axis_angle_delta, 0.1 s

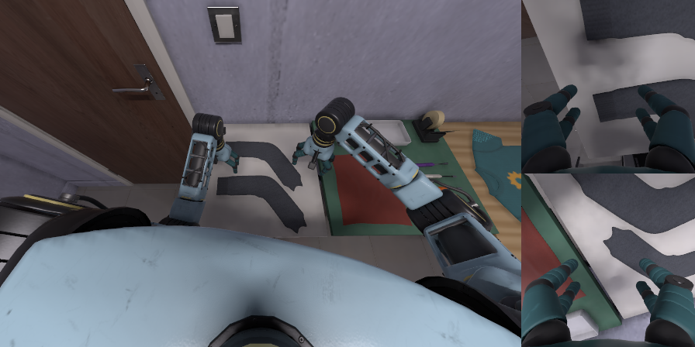R 441 -94 272, 0 0 -100, 22 98 0, 82, tips 19 -48 131, 19 50 131, -19 50 131, -19 -50 131. L 407 223 199, -1 -1 -100, 5 -100 1, 81, tips 19 48 131, 19 -50 132, -19 -50 132, -19 50 132. Base. Camera 115 13 799, 43 9 -90, 21 -98 0

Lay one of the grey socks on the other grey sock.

right position: -0.3 1.3 -2.5; rotation: 0.05 0.02 -1.00 10.5; gripper: 6.2; thumb: 0.0 1.2 0.0; index: 0.0 -1.1 0.0; middle: 0.0 -1.1 0.0; ring: 0.0 1.1 0.0
left position: 4.6 1.0 -0.3; rotation: -0.15 -0.21 0.97 2.6; gripper: 6.3; thumb: 0.0 -1.1 0.0; index: 0.0 1.1 0.0; middle: 0.0 1.1 0.0; ring: 0.0 -1.1 0.0
base: 0.0 0.0 0.0
